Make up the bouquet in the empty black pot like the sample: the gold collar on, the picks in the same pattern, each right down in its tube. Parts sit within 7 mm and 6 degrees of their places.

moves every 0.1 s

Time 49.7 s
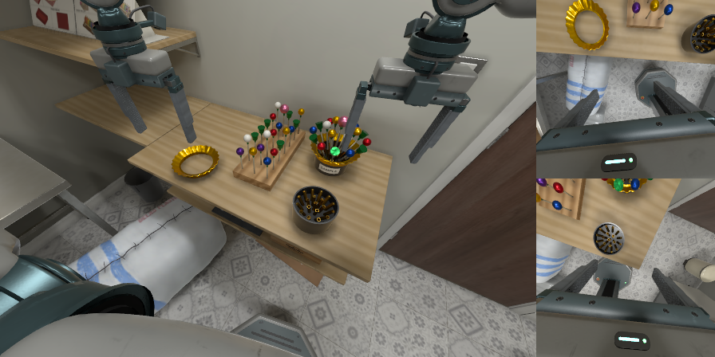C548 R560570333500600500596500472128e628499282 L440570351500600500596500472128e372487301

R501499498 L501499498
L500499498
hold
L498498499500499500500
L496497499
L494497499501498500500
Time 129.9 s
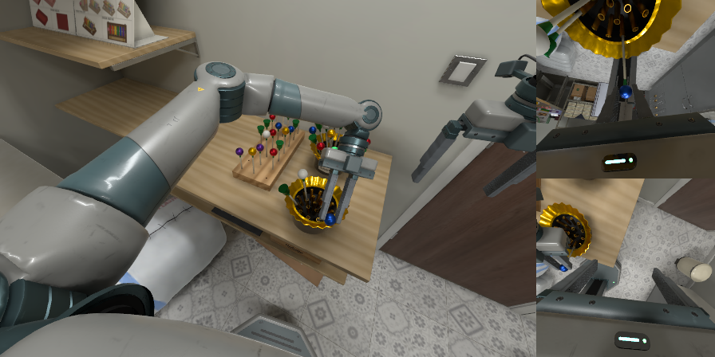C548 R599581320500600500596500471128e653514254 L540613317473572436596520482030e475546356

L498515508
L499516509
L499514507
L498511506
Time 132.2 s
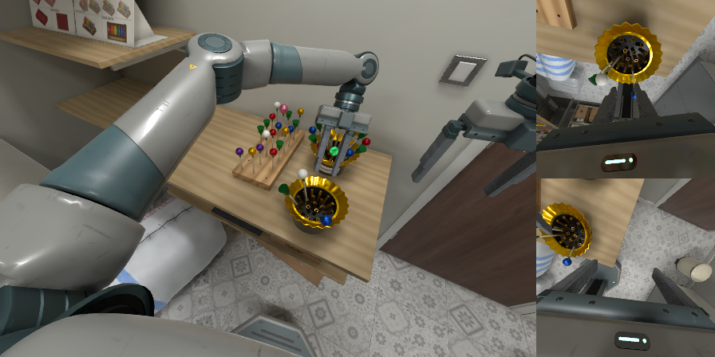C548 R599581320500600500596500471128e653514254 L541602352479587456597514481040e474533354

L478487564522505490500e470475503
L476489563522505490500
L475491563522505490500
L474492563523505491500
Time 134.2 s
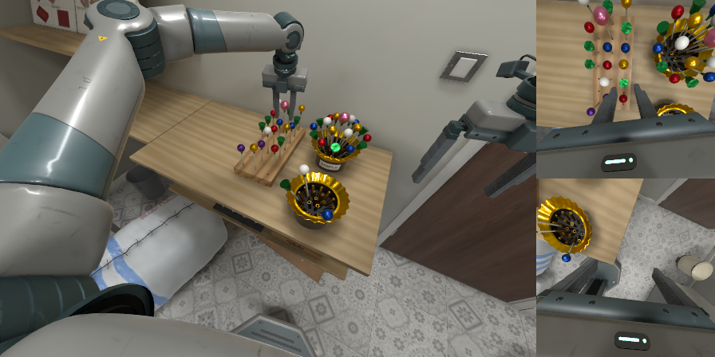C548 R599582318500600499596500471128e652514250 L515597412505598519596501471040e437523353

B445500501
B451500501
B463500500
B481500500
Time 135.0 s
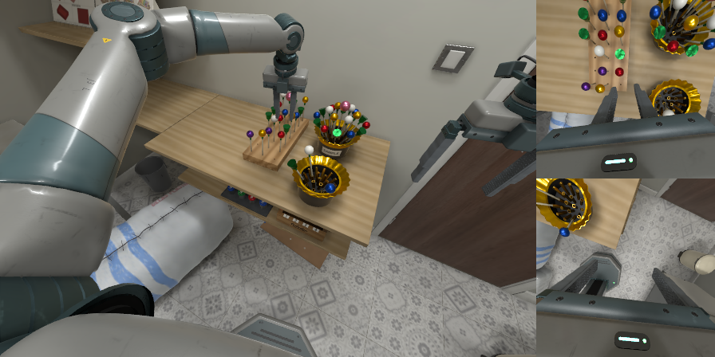C548 R599582320500600500596500471128e653514252 L516597414505598520596501471040e439524355

hold
hold
hold
hold
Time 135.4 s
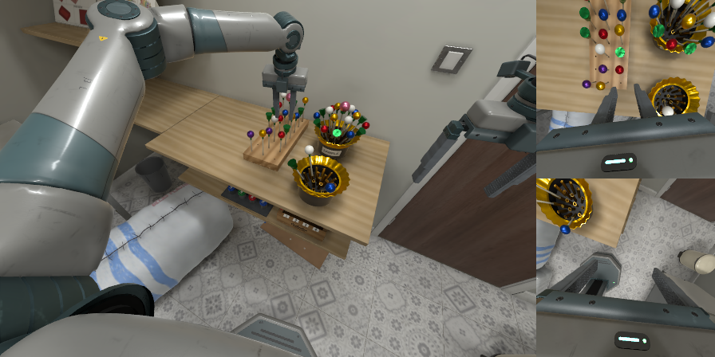C547 R599581320500600501596500471128e654514254 L516595414506598521596501471040e439524357

hold
hold
hold
L501502511501502499500
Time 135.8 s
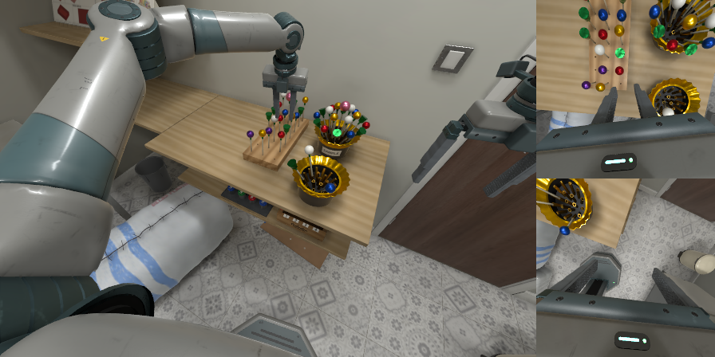C548 R599581319500600500596500471128e653514253 L516596414505598520596501471040e438524356

L505508525502505499503
L509517540504509498500
L511523547506513497500
L511528549507515497500
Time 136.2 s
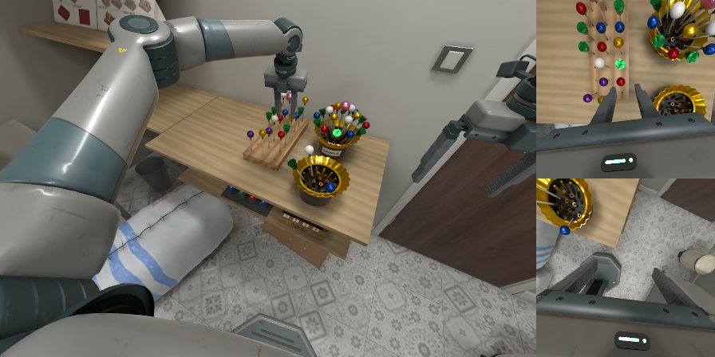C548 R599581320500600500596500471128e653514253 L519600425509597522593500463043e444530358

L510529548507515497500e528533503
L508529540506513497500
L506526531505509498500
R499499499 L503518519504505499500
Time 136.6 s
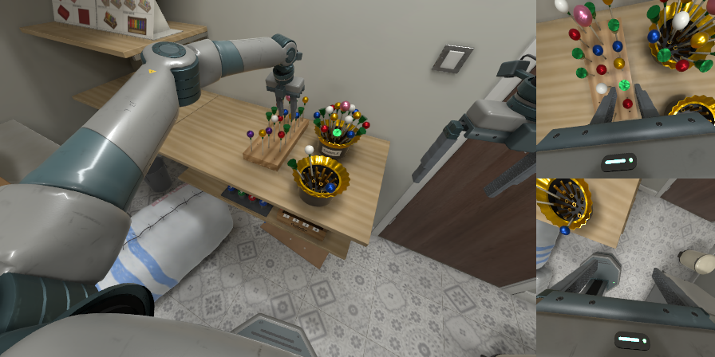C548 R599581319500600500596500471128e653514253 L522610439516595526586499450043e452540359

hold
L500501502502501499500
L499499499
hold
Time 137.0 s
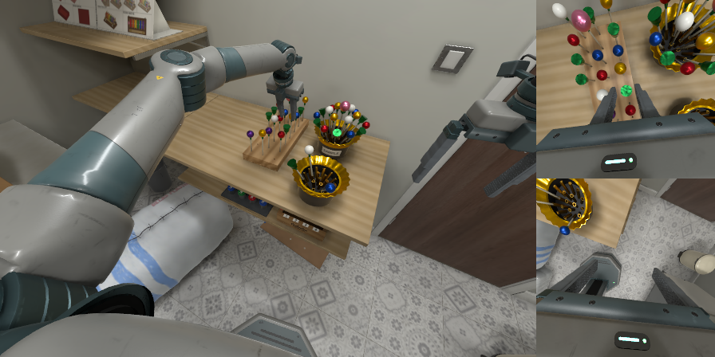C548 R599581319500600500596500471128e653514253 L523613441517595528585500448043e453542359

hold
L499512499
L499524499
L499533498
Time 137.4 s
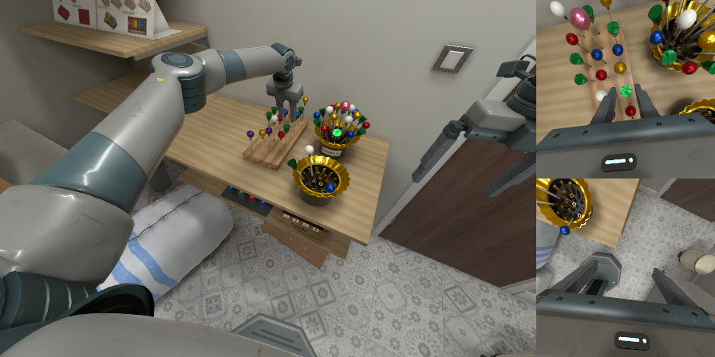C548 R599581320500600500596500471128e653514253 L523616442517594528585500448043e453544359

L499531499
L499525499
L499518499
L499510498
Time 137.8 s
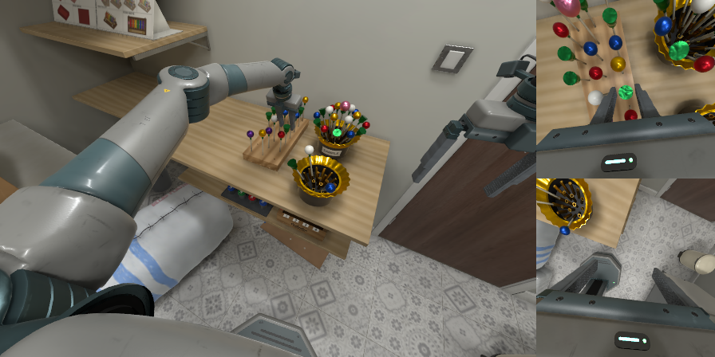C548 R599581319500600500596500471128e653514253 L523625442517594528585500448043e454550359

L499504498
hold
L498499498500500500497
L498499498500500500496
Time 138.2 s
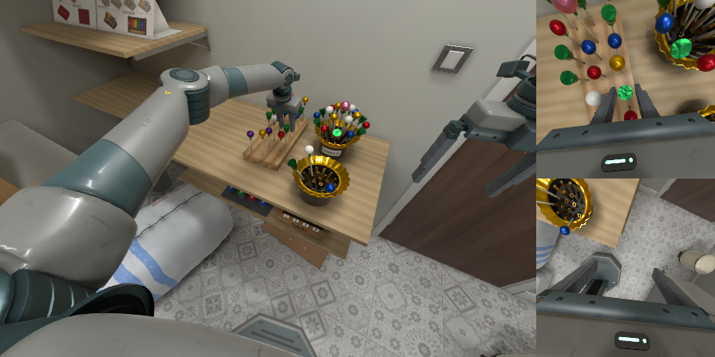C548 R599581319500600500596500471128e653514253 L523627442517594528585500448040e454551360

hold
L499499499500500500497
hold
L499499499500500500497
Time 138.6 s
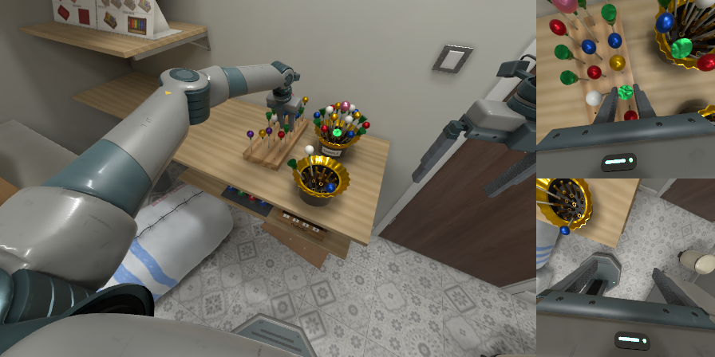C548 R599581320500600500596500471128e653514253 L523627442517594528585500448036e454551360

hold
L499499498500500500497
hold
hold
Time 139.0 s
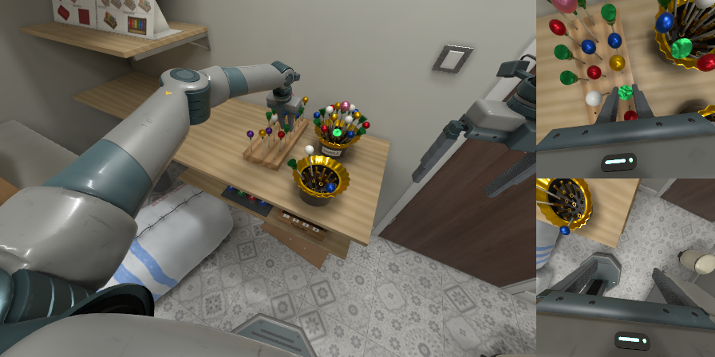C548 R599581320500600500596500471128e653514253 L523627442517595528585500448031e454551359

hold
hold
L499483498e504491499
L499466497e501482499
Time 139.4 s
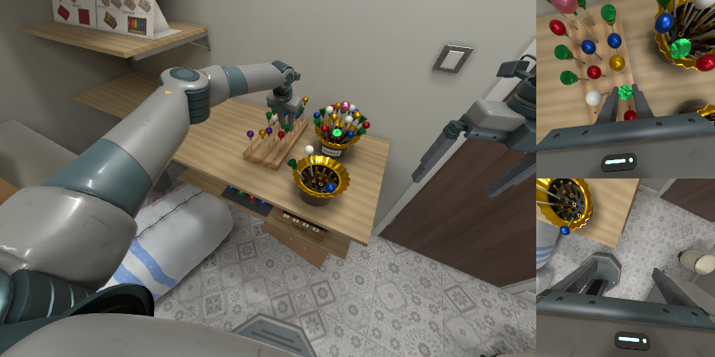C548 R599581319500600500596500471128e653514253 L523625441517595528585500448030e454550359

L500447494501502500500e495470498
L500441487502504500500e491466500
L502443472503509500500
L503451457505513501500
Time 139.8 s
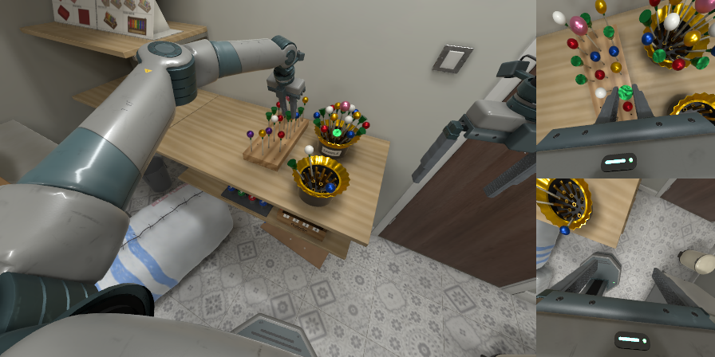C548 R599581319500600500596500471128e653514253 L524607436519594529582502443030e449538359

L504461444506518501500
L504469437508520501500e458472494
L505476435508522501500e462477493
L505481435508522501500e466480492
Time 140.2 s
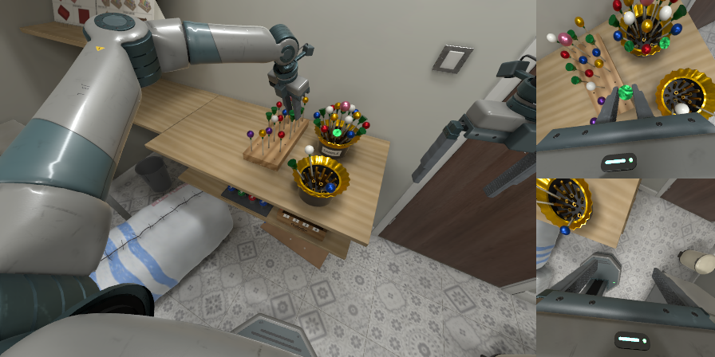C548 R599581320500600500596500471128e653514253 L525597419523591533569508428030e434528357

L505484437508523502500
L504487439508523502500
L504489440508523502500
L503491440508523501500e480493494
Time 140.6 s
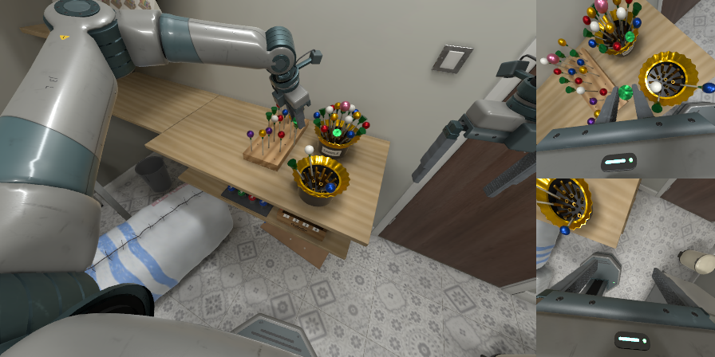C548 R599581320500600500596500471128e653514253 L527592397531588535546519413030e424523355

L502493441508523501500e481493494
L502495441508523501500e483493494
L502497441508523501500
L503499441508523502500
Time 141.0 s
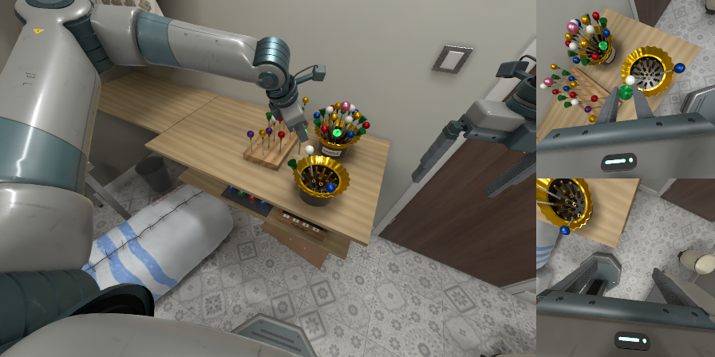C548 R599581320500600500596500471128e653514254 L528591377539585535522529407030e418520353

L503501440508523502500
L505504439508522502500
L506510438508522501500e503503502
L508518439508522501500e510507505
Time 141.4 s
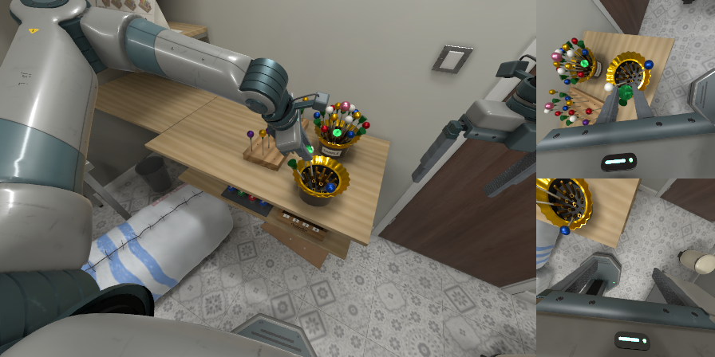C548 R599581320500600500596500471128e653514254 L530592360545583533500537407030e417520352

L511530450507520501500e516516509
L512539465506517501500
L511540485504512501500
L508534497503508500500
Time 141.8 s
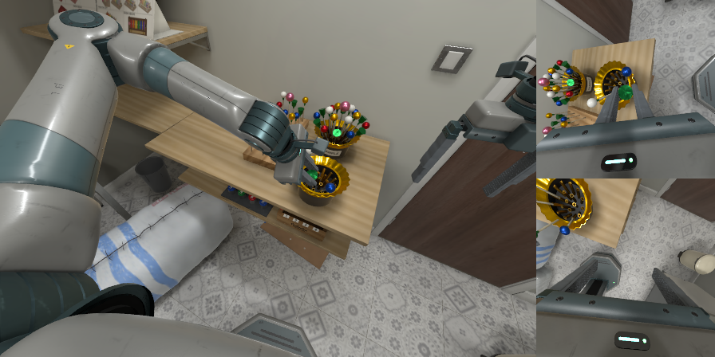C548 R599581320500600500596500471128e653514254 L534605347551581529479544413030e422526355

L504521503501504500500
hold
hold
hold
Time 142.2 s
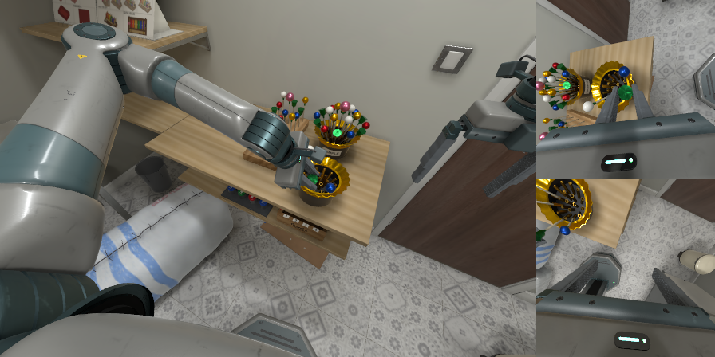C548 R599581320500600500596500471128e653514254 L535609348552581528477545414030e423531356

hold
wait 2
L499502501
L500505502
L501509504
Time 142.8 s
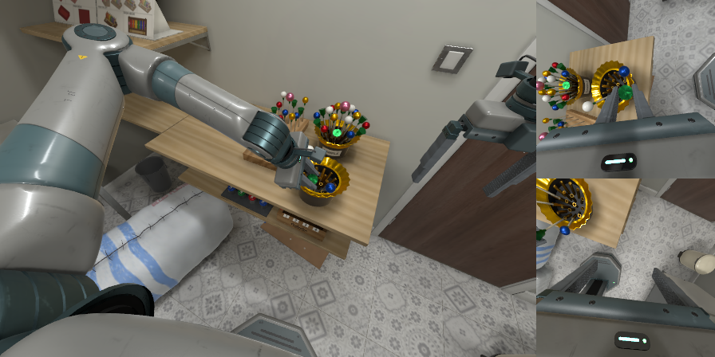C548 R599581320500600500596500471128e653514254 L535609348552581528477545413030e423531357

L502512506
L504517508
L505520510
L505521509
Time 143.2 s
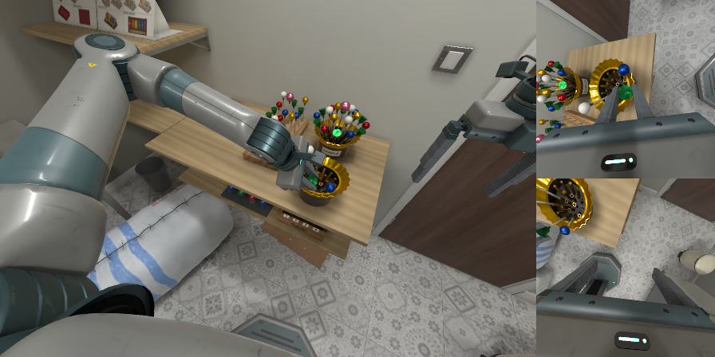C548 R599581320500600500596500471128e653514254 L536615351552581528477544413030e424536357

L504519509
L502512505
L501506503
hold
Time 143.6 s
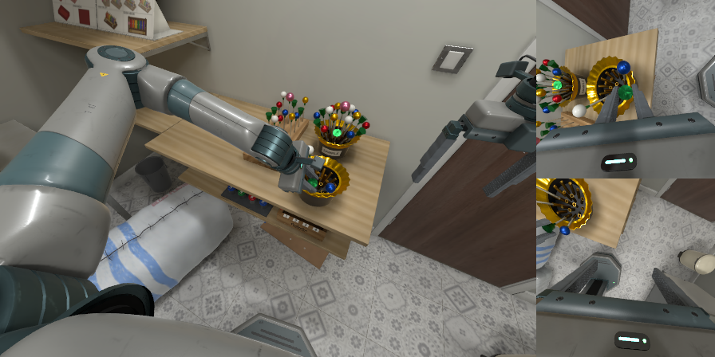C548 R599581320500600500596500471128e653514254 L538620353552581528477545413031e425540358

hold
L499500499
hold
L499500499500500500512
hold
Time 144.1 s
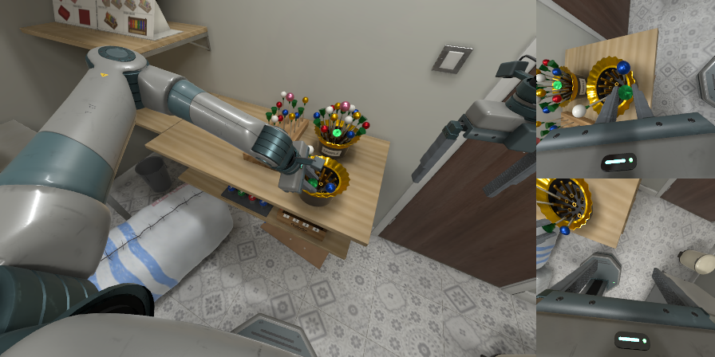C548 R599581320500600500596500471128e653514254 L538620353552581528477545413039e425540358

hold
hold
L494490497e496490498
L484476492500499500500e485478495
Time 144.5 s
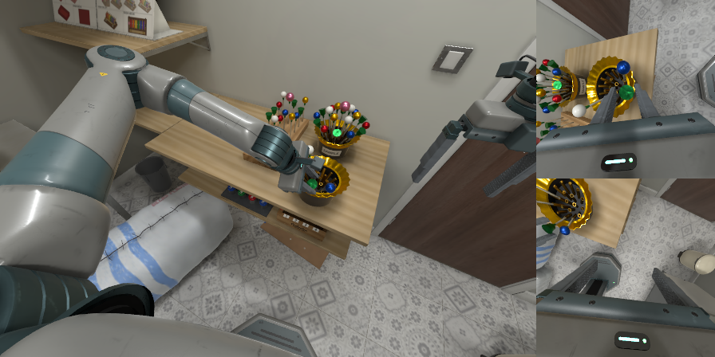C548 R599581320500600500596500471128e653514254 L537619353552581528477545413042e425540358

L475465500498497501500
L470462517496493502500
L471469538493488503500
L475479553490485503500
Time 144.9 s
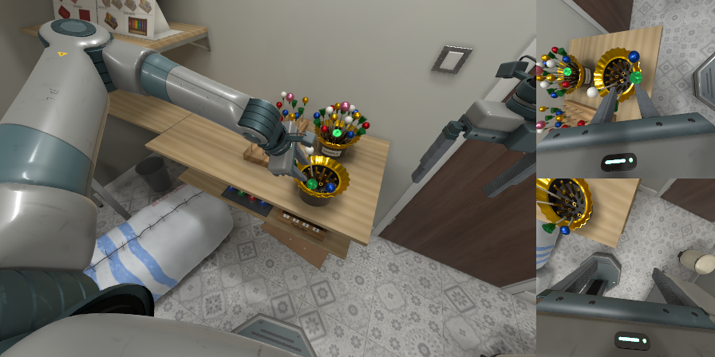C547 R599581320500600500596500471128e654514254 L528608360547583528484540410042e417529355

L480489560489483503500
L483495562488482504500
L485498560488481504500e510498502
L487500558488480504500e515499504
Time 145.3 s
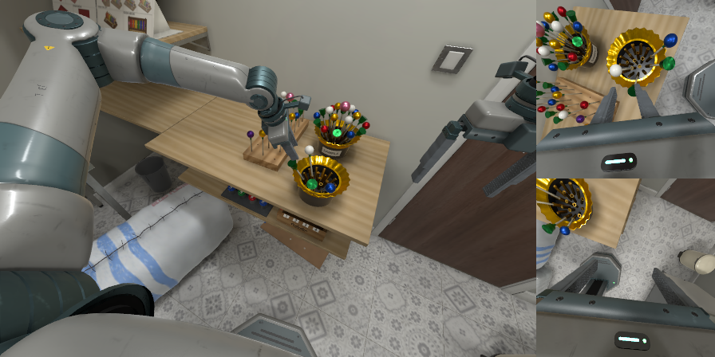C548 R599582320500600500596500471128e653514254 L523606380538589525502526403042e414526353

L488502557489480504500e520502506
L489504556489480504500e525507508
L490506557489481504500e529510509
L490507558489481504500
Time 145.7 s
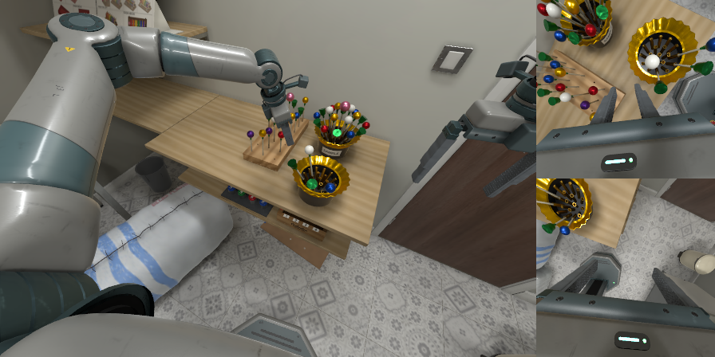C548 R599581320500600500596500471128e653514254 L519608400528594519523513404042e421527355

L491509561489481504500
L491512562489482504500
L492517559491484504500
L493523553493487503500
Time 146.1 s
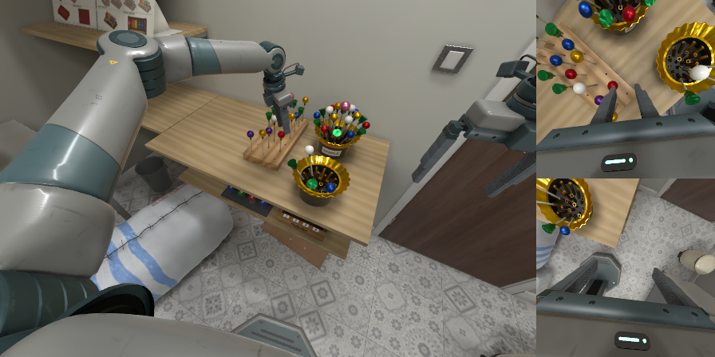C548 R599581320500600500596500471128e653514253 L517612420521597511542502409042e434534358

L494522539496490503500
L496515522498494501500
hold
hold
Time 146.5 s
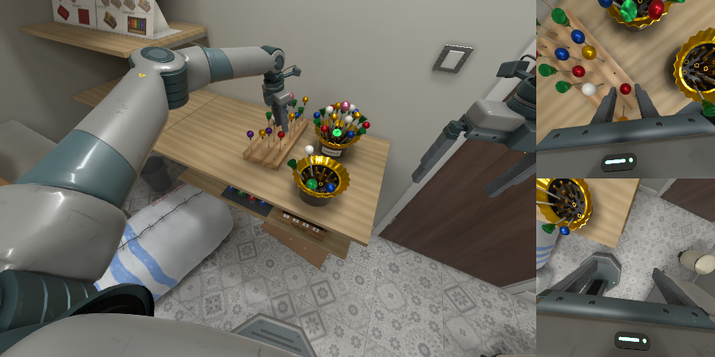C548 R599581319500600500596500471128e653514253 L516617428519598509548499412042e444541359

hold
hold
L499513499e507506501
L500526499
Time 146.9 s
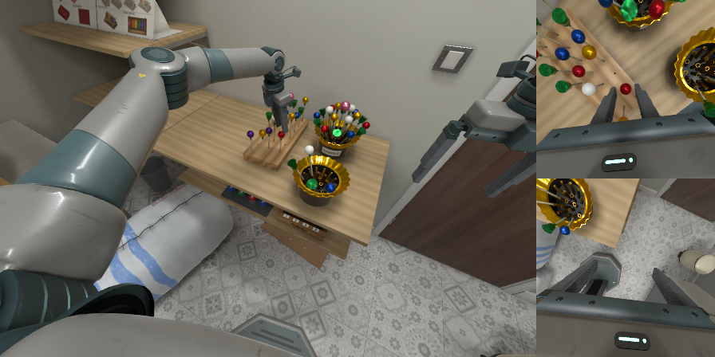C548 R599581320500600500596500471128e653514253 L516619428519598510548500412042e444541360

L499532499
L499527499
L499516499
hold
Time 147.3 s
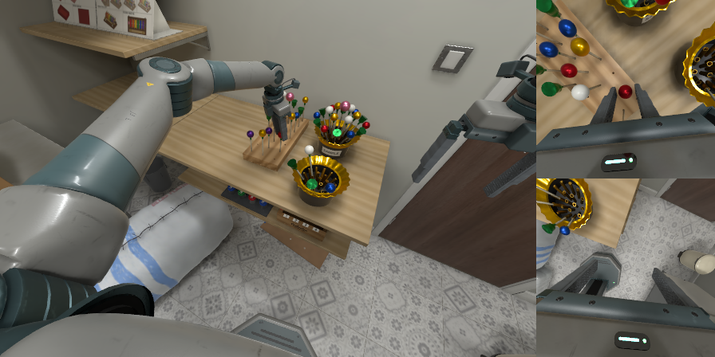C548 R599581319500600500596500471128e653514253 L516628428519598510548500412042e445546360

hold
L499499498500500500497
hold
L499499498500500500497
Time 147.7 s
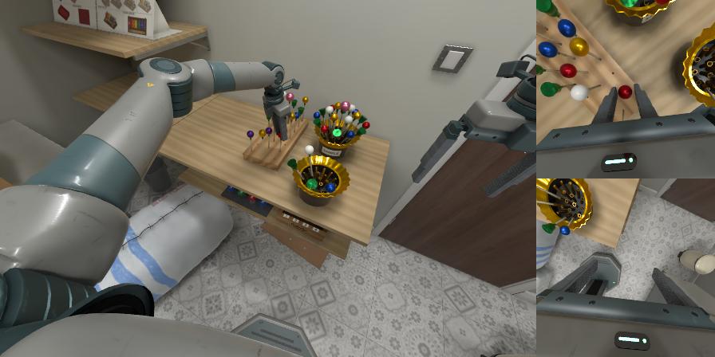C548 R599581320500600500596500471128e653514253 L516628428519598510548500412036e445546360

hold
L499499499500500500497
L498499499
L499499499500500500497
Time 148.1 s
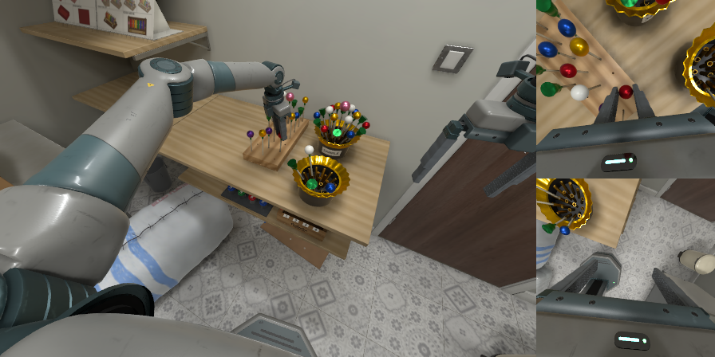C548 R599581320500600500596500471128e653514253 L516628428519598510548500412030e445546360

hold
L499499499500500500497
hold
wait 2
L499483498
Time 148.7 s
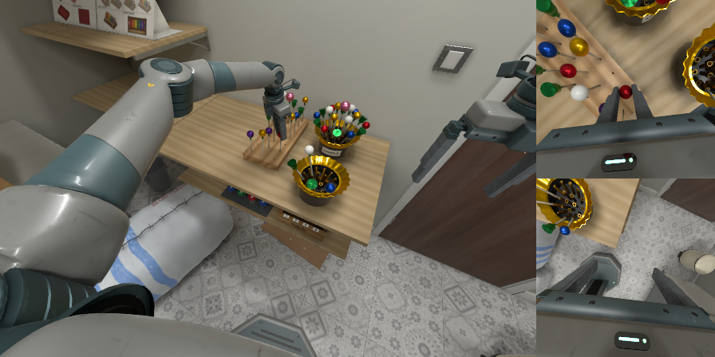C548 R599581320500600500596500471128e653514253 L516628428519598510548500412029e445546360

L499467497
L499448493500498499500e494471497
L497440485500496498500e487464497
L494440472500492496500
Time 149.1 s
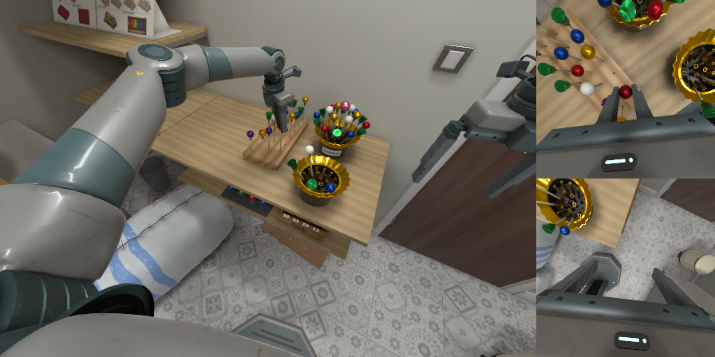C548 R599581319500600500596500471128e653514253 L516615426519598510549499413029e442538359

L490445460500488494500
L487452450500485491500
L486456445499482489500e441468483
L487460442499481488500e443470480
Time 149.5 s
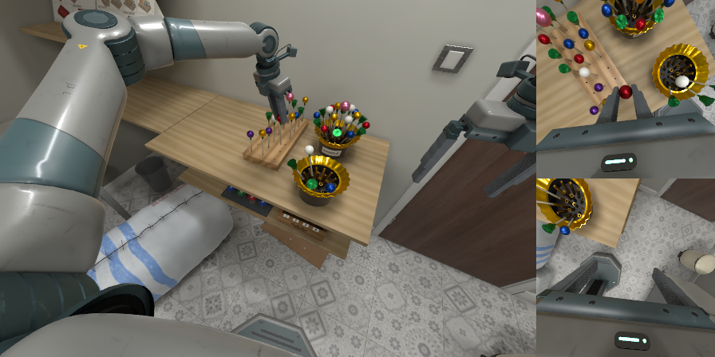C548 R599581320500600500596500471128e653514253 L513598412525596515562495422029e424525355

L488464442498479488500
L490468441498479488500
L490471442498479488500
L492475441499479488500e462482478
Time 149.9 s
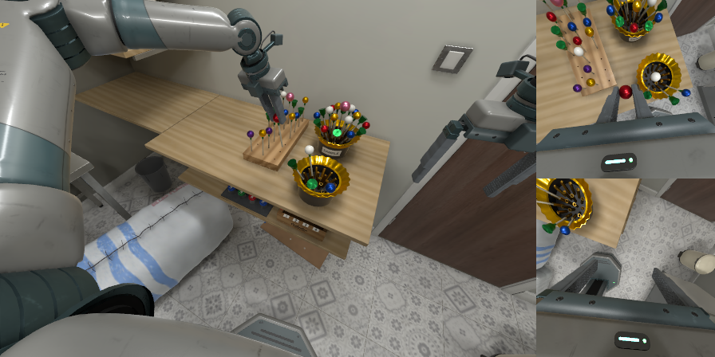C548 R599581320500600500596500471128e654514253 L509587393534592521578485439029e407516348

L494478440499479488500e468482479
L498483437499479488500e475483481
L502489436499479488500e484487486
L509504438499480488500e498493496
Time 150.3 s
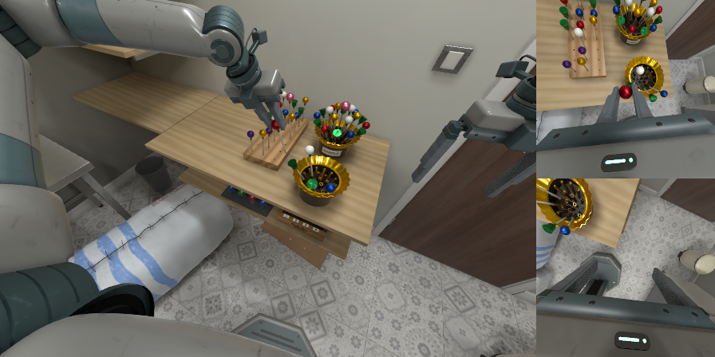C548 R600581320500600500596500471128e654514254 L508580373540586530587474459029e398510341

L516519444498480488500
L522538460498481488500
L526551477498482489500
L526557492499484491500e541542532
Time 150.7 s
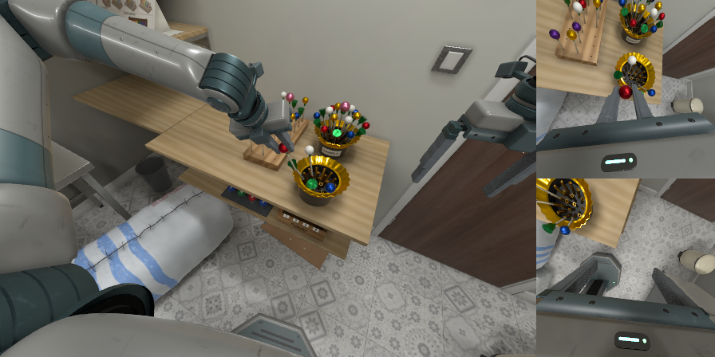C547 R600581320500600500596500471128e654515254 L514591359543581539590462480029e404514346

L524555501499487492500e537545528
L519545505
L514534506500496497500
L508519504
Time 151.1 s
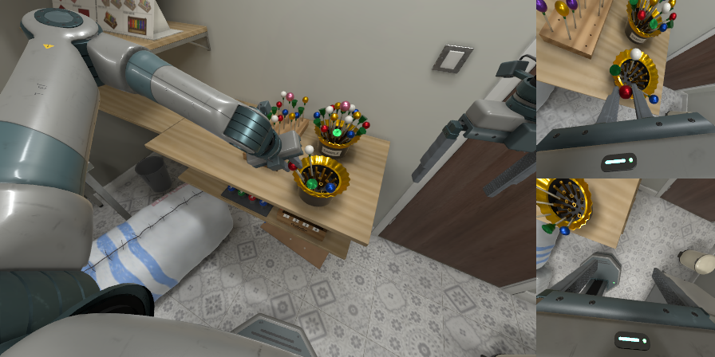C548 R599581320500600500596500471128e653514253 L521607360544579543589456491029e414527353

L504509501
hold
hold
hold
L500501500
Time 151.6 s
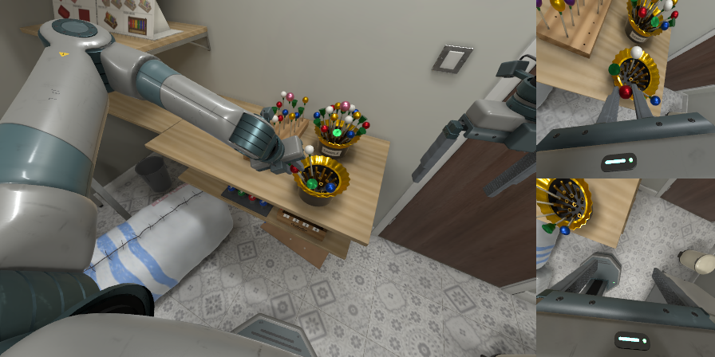C548 R599581320500600500596500471128e653514254 L523609360544579544589455491029e416529354

L502504501
L504508502
L505512503
L507517504
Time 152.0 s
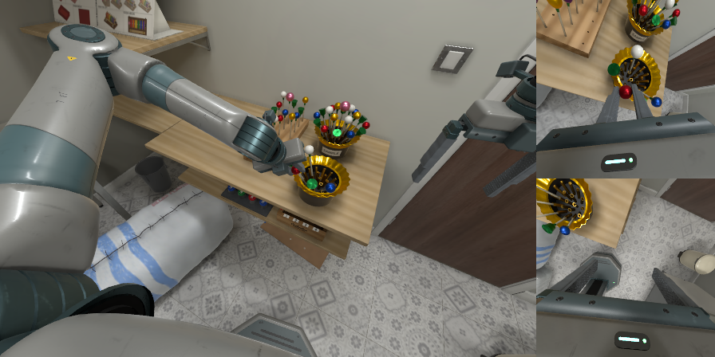C548 R599581320500600500596500471128e653514254 L524613362544579544589455491029e418531355

L509520505e514516505
L510521505e513516506
L509519505e511514505
hold
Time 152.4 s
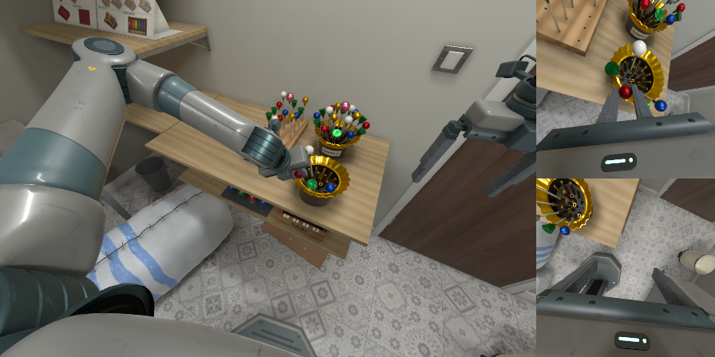C548 R599581320500600500596500471128e653514254 L528620364544579544589455491029e421536357

L502506500
hold
hold
hold
hold
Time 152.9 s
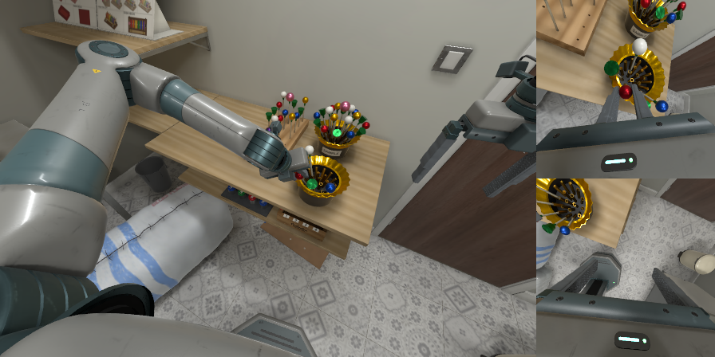C548 R599581320500600500596500471128e653514254 L528620364544579544589455491029e422538357

L499499500500500500511
hold
hold
hold
L494492496
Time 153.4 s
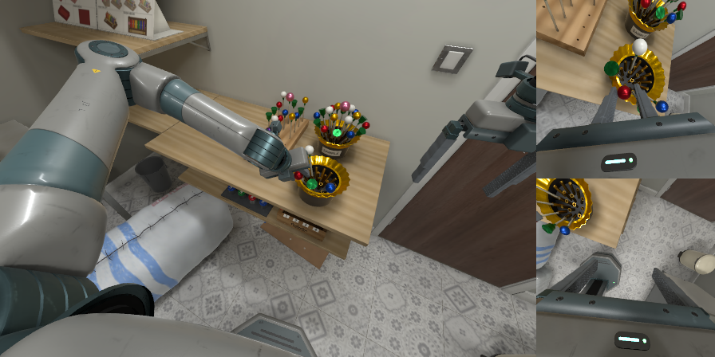C548 R599581320500600500596500471128e653514254 L528620364544579544589455491040e422538357

L485478491
L476469499499500502500
L469471520497500506500e473464486
L466480542495499510500e477464486
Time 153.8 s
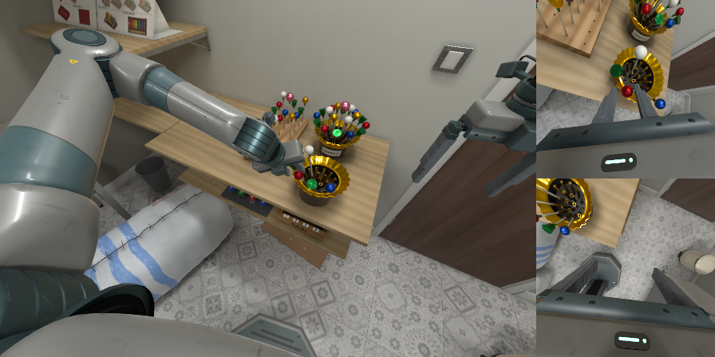C548 R599581320500600500596500471128e653514254 L522613364542580543590457491040e416531355

L467488557493499513500e486466488
L469492562492499514500e497473492
L470495563491500516500
L470496563491500516503
